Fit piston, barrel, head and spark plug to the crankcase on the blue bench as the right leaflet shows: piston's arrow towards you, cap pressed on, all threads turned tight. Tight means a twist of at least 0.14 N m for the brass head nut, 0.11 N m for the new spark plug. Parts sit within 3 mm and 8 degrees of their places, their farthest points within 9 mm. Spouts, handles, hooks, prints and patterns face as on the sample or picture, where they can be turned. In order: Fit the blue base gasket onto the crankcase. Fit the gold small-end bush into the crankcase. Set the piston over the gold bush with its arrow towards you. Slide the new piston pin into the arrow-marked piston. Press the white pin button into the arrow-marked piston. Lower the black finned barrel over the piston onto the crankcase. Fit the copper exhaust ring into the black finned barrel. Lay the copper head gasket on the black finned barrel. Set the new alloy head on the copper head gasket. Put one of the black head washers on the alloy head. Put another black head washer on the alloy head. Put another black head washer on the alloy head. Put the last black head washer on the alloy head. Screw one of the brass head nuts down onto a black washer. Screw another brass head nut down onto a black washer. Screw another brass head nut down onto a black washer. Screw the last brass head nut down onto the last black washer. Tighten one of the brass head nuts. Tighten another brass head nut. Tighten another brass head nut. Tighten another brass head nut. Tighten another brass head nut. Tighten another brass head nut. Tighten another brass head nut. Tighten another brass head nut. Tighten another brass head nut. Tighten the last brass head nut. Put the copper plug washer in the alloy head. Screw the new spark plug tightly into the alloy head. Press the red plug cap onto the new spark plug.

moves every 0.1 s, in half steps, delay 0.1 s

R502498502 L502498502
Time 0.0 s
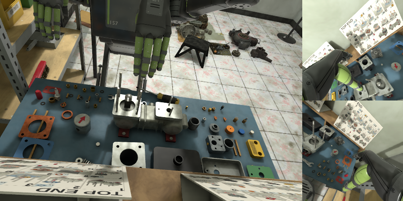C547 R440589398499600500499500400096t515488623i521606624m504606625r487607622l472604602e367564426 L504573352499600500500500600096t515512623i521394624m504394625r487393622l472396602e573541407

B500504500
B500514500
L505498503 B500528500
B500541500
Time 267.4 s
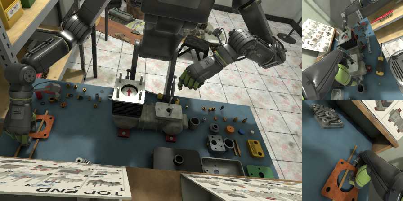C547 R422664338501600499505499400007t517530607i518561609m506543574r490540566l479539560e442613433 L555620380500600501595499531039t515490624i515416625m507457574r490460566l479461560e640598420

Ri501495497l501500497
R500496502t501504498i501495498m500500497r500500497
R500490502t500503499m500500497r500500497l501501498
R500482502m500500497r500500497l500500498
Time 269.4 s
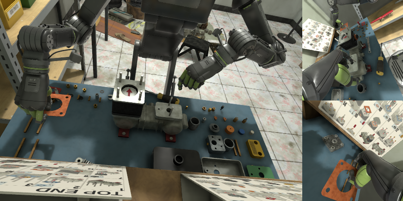C547 R441629341500600503502503400004t518532607i518559607m506544566r490542558l478541553e443612432 L555620380500600501595499531039t515490624i515416625m507457574r490460566l479461560e640597420

R558416507
R565420508504502499500
R571428510506502499500
R580442513
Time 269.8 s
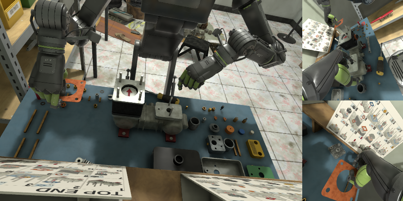C547 R454612343500600505501505400004t518532607i518559607m506544566r490542558l478541553e445609424 L555620380500600501595499531039t515490624i515416625m507457574r490460566l479461560e640597420

R587454518504502501500
R594470520504502501500
R598484520504502499500
R598494521504502499500
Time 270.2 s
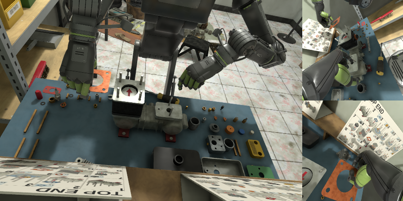C547 R474604347500600508499508400004t518532607i518559607m506544566r490542558l478541553e452607416 L555620380500600501595499531039t515490624i515416625m507457574r490460566l479461560e640597420

R596496524504502499500e535500479
R591496529e490478480
R578502534504502499500e460462481
R545518532e458474496
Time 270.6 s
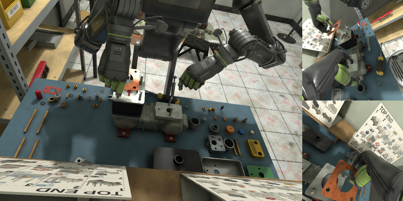C547 R496603354499599511497511401004t518532607i518559607m506544566r490542558l478541553e455604411 L556620380500600501595500531039t515490624i515416625m507457574r490460566l479461560e640597420

R517532523e466494513
R502526512e480500512
hold
R500498502
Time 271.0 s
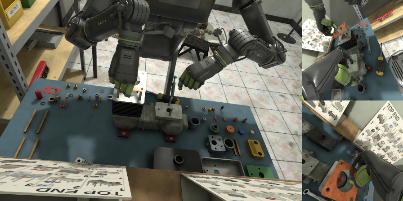C547 R498608356500599511497511401004t518532607i518559607m506544566r490542558l478541553e451603413 L555620380500600501595499531039t515490624i515416625m507457574r490460566l479461560e640598420

hold
R500498502
R498504502t499503497i500497500
R498512502500500502500
R498516502
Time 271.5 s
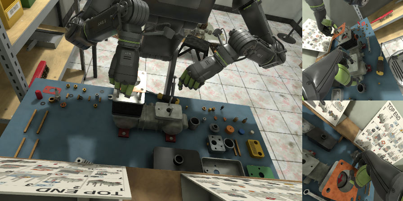C547 R498610356499599512497512401004t517533607i518559608m506544566r490542558l478541553e450604413 L556620380500600501595499531039t515490624i515416625m507457574r490460566l479461560e640598420

R500516502
hold
hold
hold
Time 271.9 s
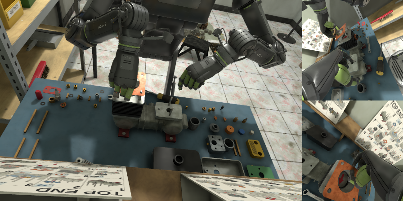C547 R498612357499599512497512401004t517533606i518559609m506544566r490542558l478541553e450605415 L556620380500600501595499531039t515490624i515416625m507457574r490460566l479461560e640598420

R501498504
hold
R501500504
hold
R500500502
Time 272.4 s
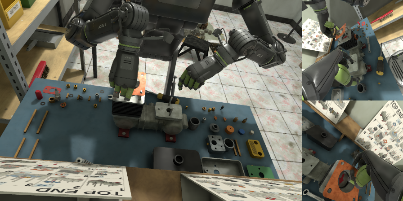C547 R498613357499599512497512401004t517533606i518559609m506544566r490542558l478541553e450605415 L556620380500600501595499531039t515490624i515416625m507457574r490460566l479461560e640598420

hold
hold
hold
R501496504490500500500
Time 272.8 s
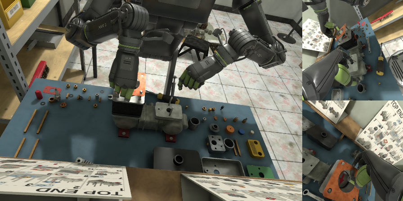C547 R498613357499599512497512401004t517533606i518559609m506544566r490542558l478541553e450605415 L555620380500600501595499531039t515490624i515416625m507457574r490460566l479461560e640598420

R501496504480500500500
R499498504478502500500
R499498504482502502500
R501498504490500502500
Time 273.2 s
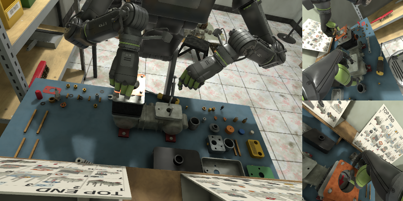C547 R498613357499600497496497400004t517533606i518559609m506544566r490542558l478541553e447607420 L556620381500600501595499531039t515490624i515416625m507457574r490460566l479461560e640598420

hold
hold
hold
R500506502
R500514502501500504500
